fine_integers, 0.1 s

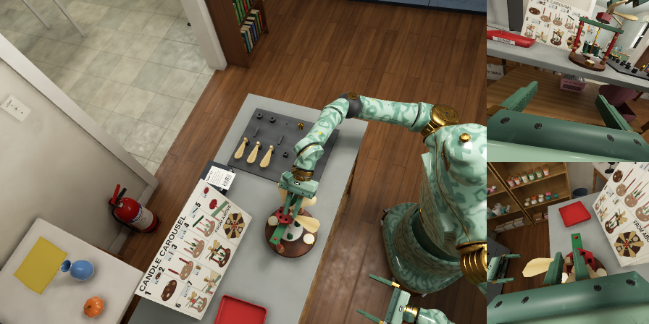R 653 58 242, 36 71 -60, 89 -46 -1, 20. L 432 289 17, 87 -47 -17, -47 -88 4, 110. Base. Camera 598 398 1263, 18 -46 -87, -98 1 -20
65264,5827,24242,-20976,-12789,-10406,1984,43227,28860,1684,21117,-4992,17674,11000,0,0,0

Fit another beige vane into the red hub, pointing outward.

65210,5885,24185,-20994,-12783,-10399,2495,43218,28869,1689,21114,-4993,17678,11000,-4,-5,0
